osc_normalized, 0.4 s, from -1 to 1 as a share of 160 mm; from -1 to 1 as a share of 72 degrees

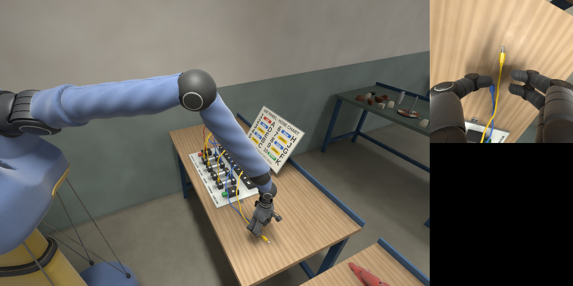R -10 -1053 912, -1 0 -100, -63 78 1, 30, tips 0 -27 159, 15 25 160, -15 25 160. Base. Camera -621 -824 1847, 82 -2 -57, -4 -100 -2

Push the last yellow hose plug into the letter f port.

[-0.094, -0.079, -0.300, 0.001, 0.003, -0.037, 0.61, 0.000, 0.000, 0.000, 0.000, 0.000, 0.000, 0.000, 0.000, 0.000, 0.000, 0.000, 0.000]
